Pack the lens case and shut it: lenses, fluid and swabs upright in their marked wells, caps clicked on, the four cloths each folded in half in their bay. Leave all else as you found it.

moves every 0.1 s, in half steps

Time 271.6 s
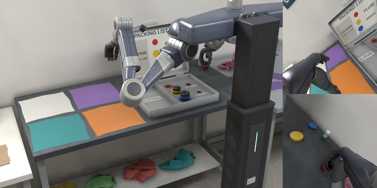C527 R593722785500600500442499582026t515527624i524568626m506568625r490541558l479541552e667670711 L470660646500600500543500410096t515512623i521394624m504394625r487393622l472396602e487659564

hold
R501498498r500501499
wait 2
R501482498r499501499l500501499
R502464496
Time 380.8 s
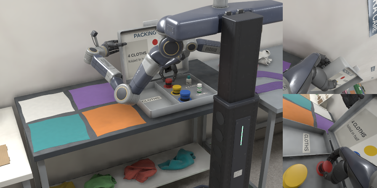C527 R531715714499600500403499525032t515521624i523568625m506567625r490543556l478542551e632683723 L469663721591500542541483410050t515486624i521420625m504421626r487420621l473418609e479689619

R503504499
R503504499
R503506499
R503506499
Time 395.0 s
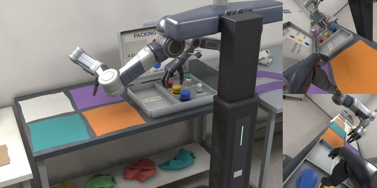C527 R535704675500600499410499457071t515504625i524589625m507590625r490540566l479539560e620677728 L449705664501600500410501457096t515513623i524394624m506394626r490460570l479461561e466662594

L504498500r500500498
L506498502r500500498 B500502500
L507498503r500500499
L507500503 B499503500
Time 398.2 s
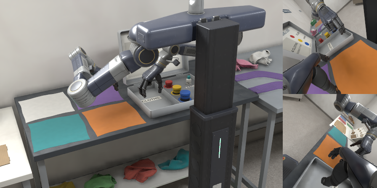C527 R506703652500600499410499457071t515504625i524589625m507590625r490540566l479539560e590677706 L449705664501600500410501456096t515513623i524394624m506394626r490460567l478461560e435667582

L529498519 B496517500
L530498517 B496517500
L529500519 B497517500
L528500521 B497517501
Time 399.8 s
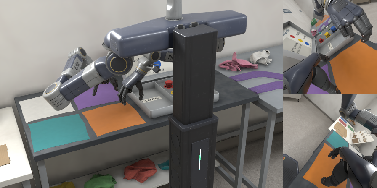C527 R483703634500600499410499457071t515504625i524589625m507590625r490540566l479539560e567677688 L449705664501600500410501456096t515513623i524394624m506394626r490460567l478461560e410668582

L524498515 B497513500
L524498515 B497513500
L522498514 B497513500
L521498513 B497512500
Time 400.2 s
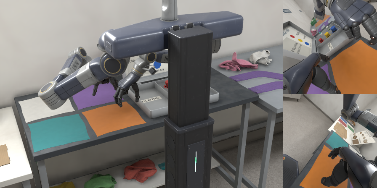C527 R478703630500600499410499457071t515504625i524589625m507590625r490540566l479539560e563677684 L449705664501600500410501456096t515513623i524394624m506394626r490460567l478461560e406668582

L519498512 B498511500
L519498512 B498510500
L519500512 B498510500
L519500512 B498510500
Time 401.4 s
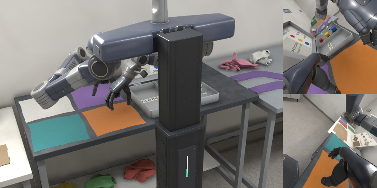C527 R469704623500600499410499457071t515504625i524589625m507590625r490540566l479539560e553677677 L448705664501600500410501456096t515513623i524394624m506394626r490460567l478461560e398668584

L507498503 B499503500
L506498502 B499503500
L504498500e496492505
L504498500
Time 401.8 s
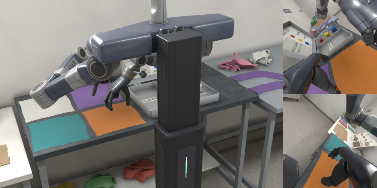C527 R468704622500600499410499457071t515504625i524589625m507590625r490540566l479539560e553677676 L448705664501600500410501456096t515513623i524394624m506394626r490460567l478461560e397668584

hold
hold
hold
hold
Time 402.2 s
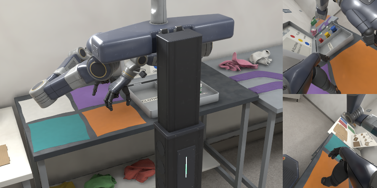C527 R469703622500600499410499457071t515504625i524589625m507590625r490540566l479539560e553677676 L449705664501600500410501456096t515513623i524394624m506394626r490460567l478461560e397667584

R501506498 L503506499t500498501i500501501m500501500
R502514501 L502512501t500496501i500502501m500502500r500500499
R502522501 L501520503t500497501i500503501m500503500
R502526501i500499500m500499500 L503526503t500496501i500505501m500503500
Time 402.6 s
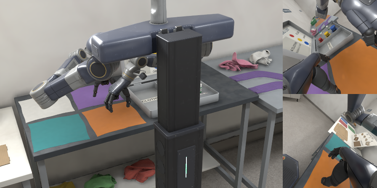C527 R468706622500600499410499457071t515504625i524589625m507590625r490540566l479539560e554678675 L449707664501600500410501456096t515509624i524396625m506396626r490460566l478461560e398669584

R501530503t500501500 L503528503t500492502i500507501m500505500r500500498l501500498
R501532503t500499500 L504530502500502500500t500494501i500504500m500506500r500500501l501500500
R500534500t500505500i499497500m500497500l500500499 L502532501t500496500i500503500m500504500r500500501
R502534501t500502500i500499500m500498500l500499500 L501532503t500495499i500503499m500507499l500500501
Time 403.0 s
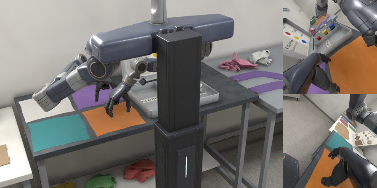C527 R468714623500600499410500457069t515504625i524588625m507589625r490540566l479539560e557681673 L449714665501600500410501457086t515503625i524403626m506402626r490460566l479461559e400672584

R503532499t501507500i500496500m500497500l500500499 L502532501t500498499m500504499
R503532499t500500499i501500500m500499500l500500501 L503530499499502502500t500497500i500504500m500505500e504506502
R501534498t500499500i500501500 L502530501t500496500i500506500m500505500e504504502
R501534498502502501500t500498500i500501500 L502530501t500495500i500506500m500505500e507510499
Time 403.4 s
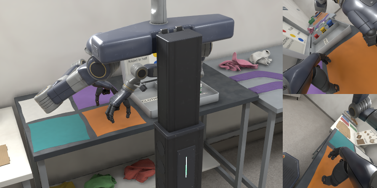C527 R468721623500600499410499457064t515508624i524587625m507587625r490540566l479539560e559684671 L449722666500600500410500457076t515499625i523408625m506408625r490460566l479461560e401674584

R502530501 L501528498i500505500m500505500e508512497
R503522499 L501522498t500496500i500503500m500504500e505508498
R503516499 L501516498t500497500i500503500m500502500r500500499
R501512498 L503510499i500501500m500502500r500499500
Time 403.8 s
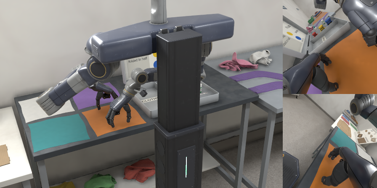C527 R468727623499600500409500457065t515507624i524587625m507587625r490540566l479539560e561685669 L449727666500600500410500457066t515494625i523413625m506413625r490460566l479461560e403676584

L503504499t500497500i500502500m500502500r500500499
Lt499500500i501500500m500501500r500500501
Lr500501500
Lt500501500i500499500r500500501
Lr500499500
R503502499 L501502498
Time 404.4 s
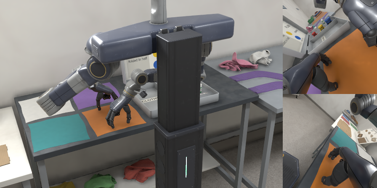C527 R468728623499600500409500457065t515507624i524587625m507587625r490540566l479539560e561685669 L449728666500600500410500457064t515493625i524414625m506414625r490460566l479461560e403676584

R503504499
R501506498 L501504498
R500506500 L503504499r500501500
R501504498 L503502499
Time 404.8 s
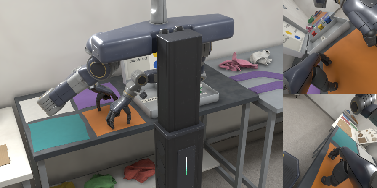C527 R468729623499600500409500457065t515507624i524587625m507587625r490540566l479539560e561686668 L449729666500600500410500457064t515493625i524414625m506414625r490459566l479461560e403677584

R503504499 L503502499
R503506499 L501502498
L501504498
L501506498
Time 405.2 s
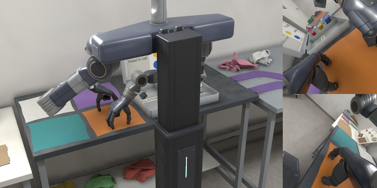C527 R468729623499600500409500458065t515507624i524587625m507586625r490540566l479539560e561686668 L449729666500600500410500457064t515493625i524414625m506414625r490460566l479461560e403677583

hold
L501506498500500500500m500499501
Rm500500501
Ri500499500
hold
Rt501501500 Lm500500501
Rt501511500i499495500m500495500r500500499l500500499 Lt500490500i500505500m500505500r500499499l500500499
Rt501521499i499490500m500490499r500500497l501500497 Lt501480499i499510500m500509499r500500497l500500497
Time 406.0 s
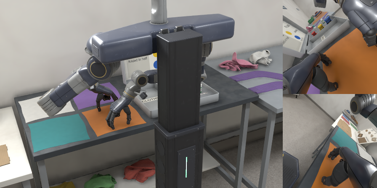C527 R468729623499600500409499458064t515507624i524585625m506586625r490540566l479539560e561686668 L449729666501600501410501457064t515493624i524414625m506414625r490460566l479461560e403677583

Rt502528497i499487500m500486498 Lt501472496i499513499m500513498l501500497
Rt502531495i499487499m499485497r500500497 L503504499t502469494i499513498m500515497r500500497
R498504499t502524495i500488498m500490498r500500497l501500497 Lt502476495i500513498m500511498r500500497l501499498
Rt501509498l500500498 Lt501492498l500500498
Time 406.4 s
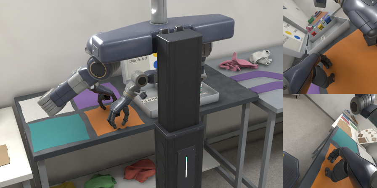C527 R468729623499600500409499458021t516536621i523574625m506570623r490540562l479539557e561686668 L449730666501600500410501457021t517464620i523426624m506430623r490460563l479461556e403677584

Rt500495501i500496499m500500501r500500499l500500499 Lt499505502i500504500m500500501r500500499l500500499
Rt499484504i500505501m500507502r500500502l500500502 L499502497t498517504i500495501m500492502r500500502l500500502
Rt499478504i500509502m500511503r500500504l500500504 Lt498523504i500490501m500488502r500499504l500500503
R503502499t499481503i501510502m500510502r500500504 Lt499519503i501490502m500490502
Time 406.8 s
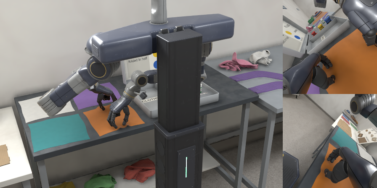C527 R468729623499600500409499458032t516527623i523572625m506575625r490540563l479539557e561686668 L449729666501600500410501457033t515474623i523428624m506425624r491460563l479460557e403677583

Rt499484501i501510501 Lt500514501i501489501r500500502l500500502
Rt499486501i501509500r500500502 Lt500512501i501492501r500500501
Rt499487500i501507500 Lt500512500i501493500l500500501
Rt500489500 Li500495500
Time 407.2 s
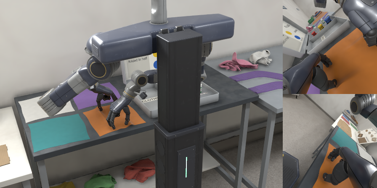C527 R468729623499600500409499458051t515516624i524583626m506580625r490540566l479539559e561686668 L449729666501600500410501457051t515486624i524420626m506420625r491460566l479460559e403677583

Rt500489500i500499500 Lt500507500m500499500
Rt500497500i500497500m500499500 Lt500501500i500501500m500501500
R504506502t500502500i500495500 Lt500491500i500504500m500504500
Rt500506500i499498500m500497500 L501506498t501481498i499509500m500508499r499500497l500500498
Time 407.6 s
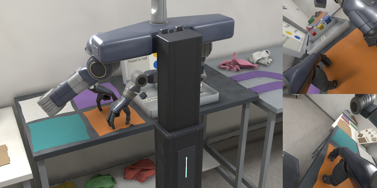C527 R468729623499600500409499458054t515512624i524582626m506580625r490540566l479539559e561686668 L449729666501600500410501457051t515486624i524419625m506421625r491460566l479461559e403677583

Rt501519498i499492499m500491498r500500498l500500498 Lt502471494i499514498m500512497
Rt502532494i498485498m500485496r500500497 Lt502474495m500510497l501500497
Rt503536491i499483497m500485495l501500497 Lt501490498m500506499r500500497l501499498
Rt502524494i499487498m500490498r500500497 Lt498522505i500496501m500490503r500500502l500500502
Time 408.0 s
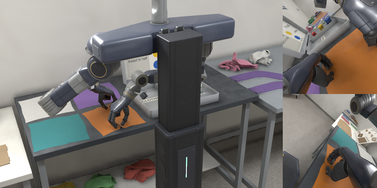C527 R468730623499600500409499458010t517543618i523571624m506564621r491540563l479539557e562686668 L450730666501600500410501457017t517461620i523426624m506433623r490460562l479460556e404678584

R499500497t500503500m500495501r500500497l501501498 L499500497500500500500t498524505r500500502l500500502
R501498498t499496503i500494500m500497502l500500498 Li501494501r500499503
Rt499498502i500495500m500496501r500500497l500500498 Lt500512500r500500502l500500501
Rt500502500i500495500m500495499l500500498 Lt500511501i500499500
